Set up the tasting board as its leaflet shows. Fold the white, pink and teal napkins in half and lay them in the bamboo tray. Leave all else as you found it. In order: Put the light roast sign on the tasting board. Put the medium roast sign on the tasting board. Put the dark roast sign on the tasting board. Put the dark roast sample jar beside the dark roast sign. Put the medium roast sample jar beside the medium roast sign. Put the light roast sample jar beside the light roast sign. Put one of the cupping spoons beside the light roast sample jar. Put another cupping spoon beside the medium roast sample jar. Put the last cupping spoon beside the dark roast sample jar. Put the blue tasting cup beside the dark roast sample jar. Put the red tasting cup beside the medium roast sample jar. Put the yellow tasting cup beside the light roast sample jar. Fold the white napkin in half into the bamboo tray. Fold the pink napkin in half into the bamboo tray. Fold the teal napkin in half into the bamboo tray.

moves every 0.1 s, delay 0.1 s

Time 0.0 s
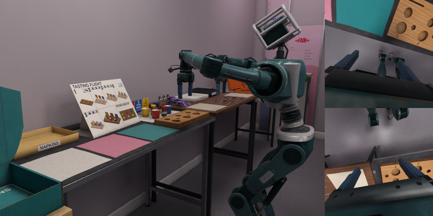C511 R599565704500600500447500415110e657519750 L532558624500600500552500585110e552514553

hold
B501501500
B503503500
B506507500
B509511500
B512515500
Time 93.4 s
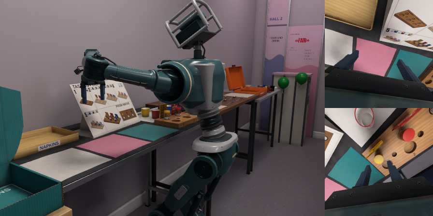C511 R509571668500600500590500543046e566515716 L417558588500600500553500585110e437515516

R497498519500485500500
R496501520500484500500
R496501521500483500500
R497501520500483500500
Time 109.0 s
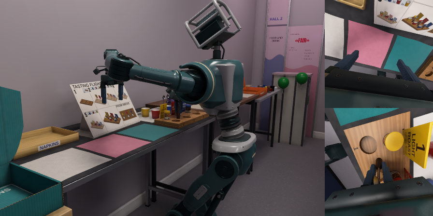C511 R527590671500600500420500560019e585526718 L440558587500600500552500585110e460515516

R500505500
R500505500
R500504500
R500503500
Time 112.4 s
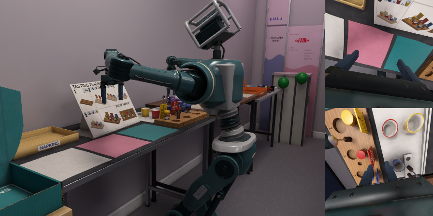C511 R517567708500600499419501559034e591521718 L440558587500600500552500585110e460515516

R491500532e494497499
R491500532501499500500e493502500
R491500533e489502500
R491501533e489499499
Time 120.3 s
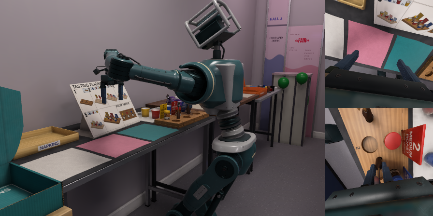C511 R546587696500600499420501560019e619529713 L440558587500600500552500585110e460515516

hold
R499500501
R499501501
R499502501
R499503501
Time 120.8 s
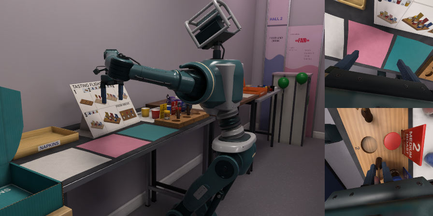C511 R545587696500600499420500560019e618530713 L440558587500600500552500585110e460515516

R499504500
R500504500
R500503500
R500503500
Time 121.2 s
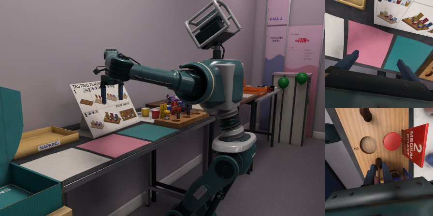C511 R545589696500600500420500560019e618530713 L440558587500600500552500585110e460515516

hold
hold
hold
R500501500
R500502500
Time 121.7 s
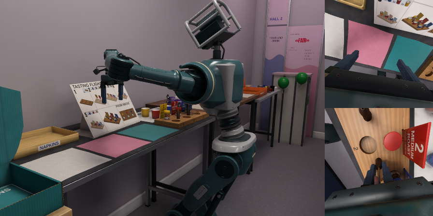C511 R545589697500600500420501560019e618530714 L440558587500600500552500585110e460515516

R500504500
R500505500
R500506499
R500505499
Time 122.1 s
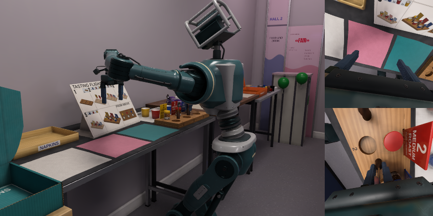C511 R545591697500600500420500560019e618530713 L440558587500600500552500585110e460515516

R500504500
R499503500
hold
hold
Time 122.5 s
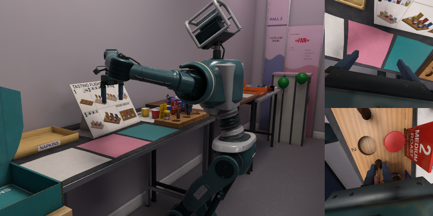C511 R545593696500600500420501560019e618530714 L440558587500600500552500585110e460515516

R500501500500500501515
hold
hold
hold
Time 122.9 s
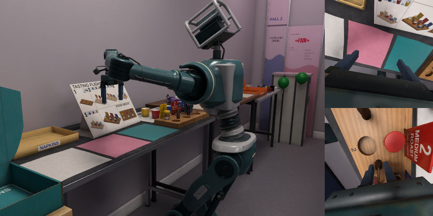C511 R545593696500600500420500560033e618531713 L440558587500600500552500585110e460515516

R500500500
hold
hold
hold
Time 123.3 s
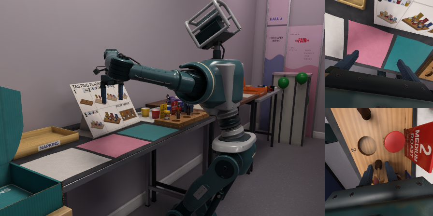C511 R545593696500600500420500560034e618531713 L440558587500600500552500585110e460515516

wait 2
R500497500
R500494500
R500488500
R500482500
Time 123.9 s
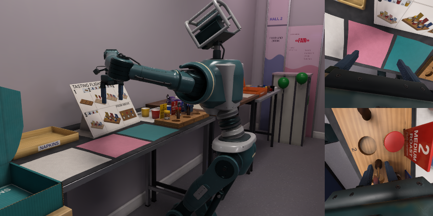C511 R545592696500600500420500560034e618530713 L440558587500600500552500585110e460515516

R500475500
R500471500
R500469500
R499468500
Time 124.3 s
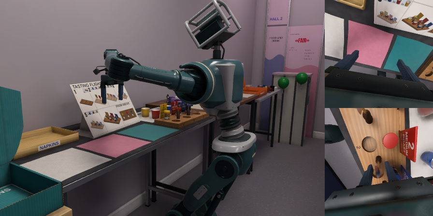C511 R545581696499600500420500560034e619529713 L440558587500600500552500585110e460515516

R498470502
R497475506500500499500
R494484514
R489492522e492494502
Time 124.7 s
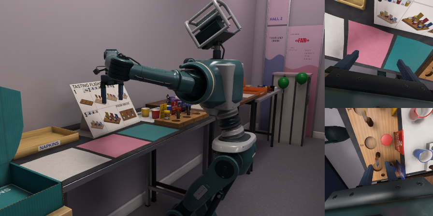C511 R545568698500600500420500560034e617527714 L440558587500600500552500585110e460515516

R486497527e491493502
R485500528
R486501529
R486501530
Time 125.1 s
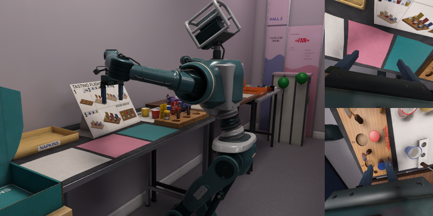C511 R539566709500600499420501560034e613524715 L440559587500600500552500585110e460515516

R485501530
R484500529501499500500
R485500529
R486501529
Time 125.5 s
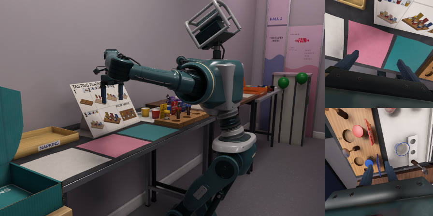C511 R533567722501600499419501559034e607523716 L440558587500600500552500585110e460515516

R486501529
R485500529
R485500530
R485501529
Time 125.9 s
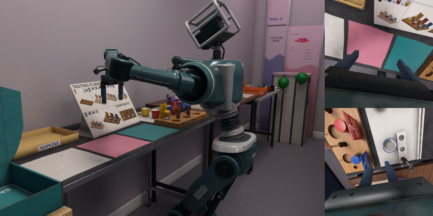C511 R527567735501600499419501559034e599522717 L440558587500600500552500585110e460515516

R485501529501499501500
R485500530
R485500530
R485501528
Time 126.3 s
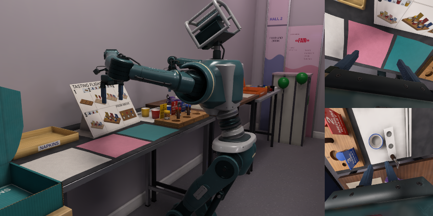C511 R521567748500600499419501558034e588522718 L440558587500600500552500585110e460515516

R486503527
R488507524
R492515517
R495523509
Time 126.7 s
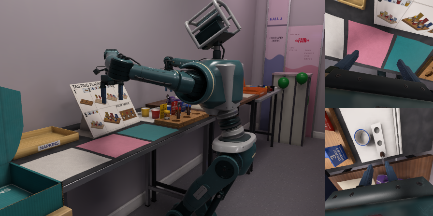C511 R515569759500600499419501558034e575522716 L440558587500600500552500585110e460515516

R498529504
R499532501
R500532500
R500530500
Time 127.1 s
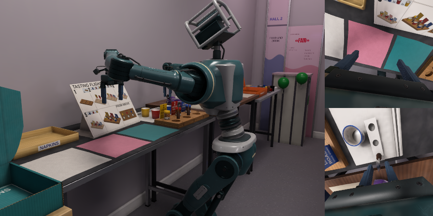C511 R514581762500600500419500558034e573527716 L440558587500600500552500585110e460515516

R500526500
R500521500
R500514500e500502500
R500508500
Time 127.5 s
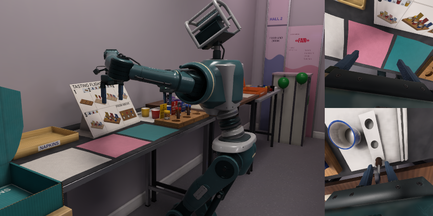C511 R514592762500600500419500558034e573532716 L440558587500600500552500585110e460515516

hold
hold
R500500500
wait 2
R500500500500500500495
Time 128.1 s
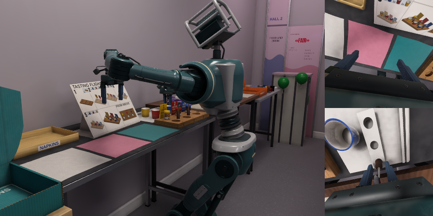C511 R514594762500600500419500558034e573532716 L440558587500600500552500585110e460514516

hold
hold
R500500500500500500495
hold
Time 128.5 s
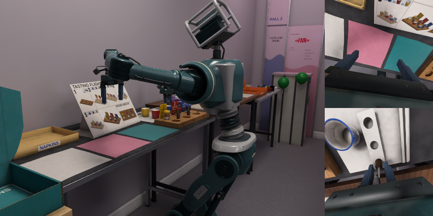C511 R514594762500600500419500558029e573532716 L440558587500600500552500585110e460514516

R500500500500500500495
hold
R500500500500500500495
hold
R500500500500500500495
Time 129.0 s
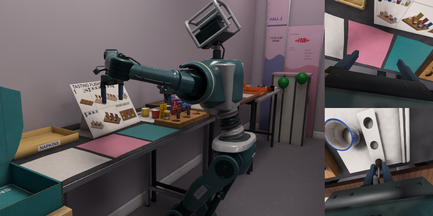C511 R514594762500600500419500558019e573532716 L440558587500600500552500585110e460514516

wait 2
R500497500
R500493500
R501487500
R501481500
R500474500
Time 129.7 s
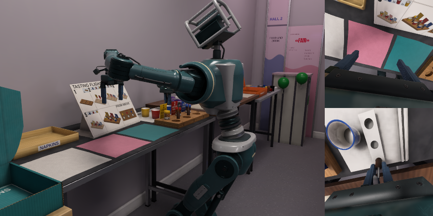C511 R514591762500600500419500558019e573531716 L440558587500600500552500585110e460514516

R499470499
R499468500
R500467500
R500467500
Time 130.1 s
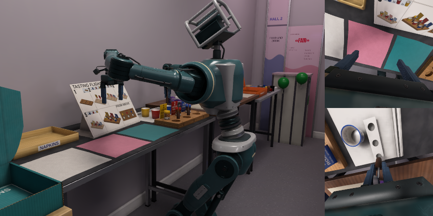C511 R514579762500600500419500558019e573525716 L440558587500600500552500585110e460514516

R501467499
R505472496
R510479493
R517487488
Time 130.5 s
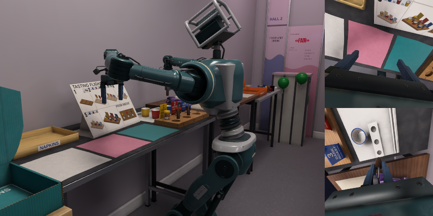C511 R515565761500600500419500558019e573520715 L440558587500600500552500585110e460514516

R523495483
R526499480
R527500479
R527500478
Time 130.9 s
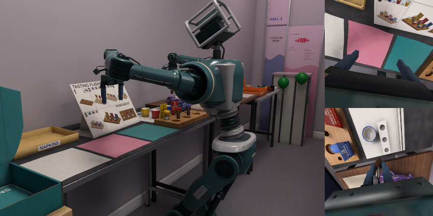C511 R524562754500600501419500558019e588520717 L440558587500600500552500585110e460514516

R527500479
R527501479499501499500
R527501479
R527500479
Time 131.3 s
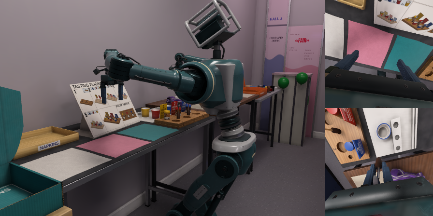C511 R535562745500600501419500559019e603522717 L440558587500600500552500585110e460514516

R527500479
R527500479
R527500480
R527500480
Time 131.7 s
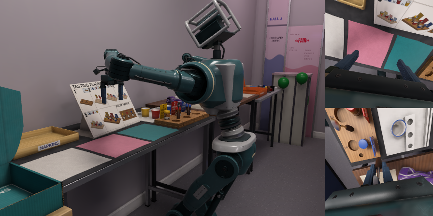C511 R547562735500600500419500559019e616526714 L440558587500600500552500585110e460514516

R526500479500501500500
R526501480
R524503482
R519510485499500500500
